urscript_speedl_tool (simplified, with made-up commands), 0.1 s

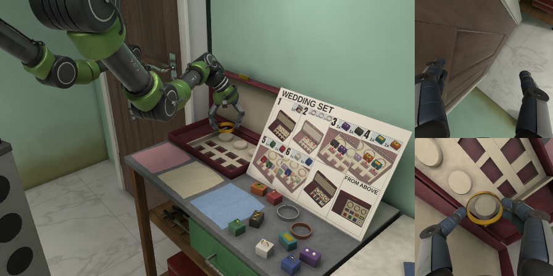R 46 630 1265, 0 100 -1, -100 0 0, 60, tips 0 -39 145, 12 38 147, -12 39 147. L -297 640 1509, 24 88 41, -44 48 -76, 126, tips 0 75 145, 12 -74 147, -12 -74 147. Camera 1514, -2 47 88, 100 4 0

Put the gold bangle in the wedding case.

right: speedl(in_tool([-0.029, -0.004, 0.060, 0.00, 0.00, 0.00]), a=5)
right: rq_move(163)
right: set_thumb([0.000, 0.000, 0.000])
right: set_index([0.000, 0.000, 0.000])
right: set_middle([0.000, 0.000, 0.000])
left: speedl(in_tool([0.000, 0.000, 0.000, 0.00, 0.00, 0.00]), a=5)
left: rq_move(0)
left: set_thumb([0.000, 0.000, 0.000])
left: set_index([0.000, 0.000, 0.000])
left: set_middle([0.000, 0.000, 0.000])
